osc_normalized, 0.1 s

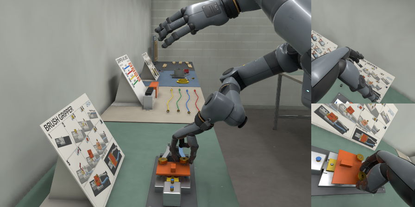R 505 -108 84, -1 -1 -100, 86 -51 0, 30, tips 17 23 123, 26 70 125, 6 70 125, -13 41 65. L 540 3 500, 48 -68 -55, -80 -60 5, 96, tips 17 13 122, 29 -106 123, 6 -107 125, -18 -107 121. Base. Camera 599 853 505, 0 -97 -23, -100 0 0

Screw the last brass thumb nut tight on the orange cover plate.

[0.001, -0.004, 0.004, -0.002, 0.011, 0.337, 0.37, 0.000, 0.000, 0.000, 0.000, 0.000, 0.000, 0.000, 0.000, 0.000, 0.000, 0.000, 0.000, 0.000, 0.000, 0.000, 0.000, 0.000, 0.000, -1.00, 0.000, 0.000, 0.000, 0.000, 0.000, 0.000, 0.000, 0.000, 0.000, 0.000, 0.000, 0.000, 0.000, 0.000, 0.000]
